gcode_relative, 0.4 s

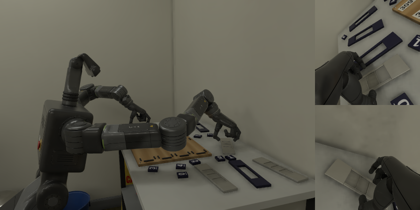R 712 -283 27, 0 0 -100, 79 -62 0, 37, tips 15 11 113, 15 83 115, 6 44 75, -10 40 66, -22 39 60. L 475 167 29, 0 0 -100, -98 21 0, 37, tips 15 -11 113, 15 -82 114, 6 -43 74, -10 -40 66, -22 -39 60. Base. Camera -47 -1084 404, 45 88 -19, 89 -46 -3

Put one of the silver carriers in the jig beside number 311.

T1 G91 G1 X2.4 Y-0.2 Z-18.9 A0.4 B-0.1 C0.0 S37.4
T2 G91 G1 X0.0 Y0.0 Z0.0 A0.0 B0.0 C0.0 S37.2
